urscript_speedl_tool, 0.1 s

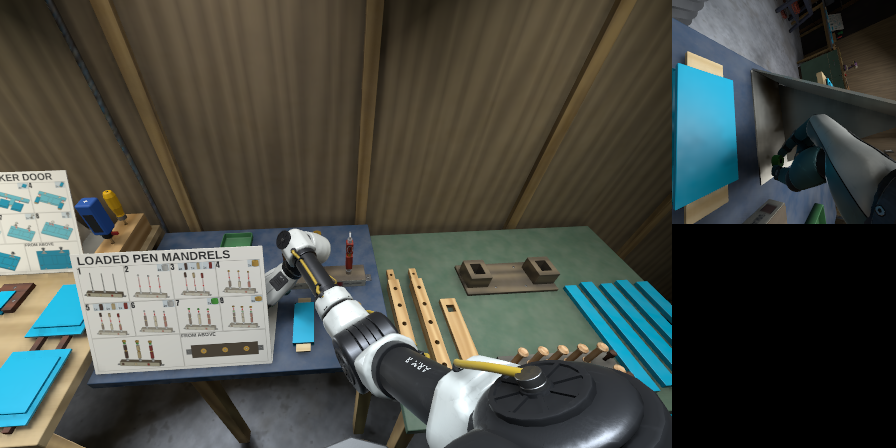R -182 720 484, -33 90 29, -67 0 -74, 5, tips 15 31 125, 16 59 126, 7 44 67, -10 42 59, -21 41 54. Base. Head -33 41. Camera 1557, 0 66 75, 100 0 0

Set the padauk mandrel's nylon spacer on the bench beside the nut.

speedl(in_tool([0.042, -0.022, -0.025, 0.09, 0.00, 0.20]), a=5)
rq_move(255)
set_thumb([0.000, 0.000, 0.000])
set_index([0.000, 0.000, 0.000])
set_middle([0.000, 0.000, 0.000])
set_ring([0.000, 0.000, 0.000])
set_little([0.000, 0.000, 0.000])
set_base([0.000, 0.000, 0.00])
set_head([0.00, 0.00])
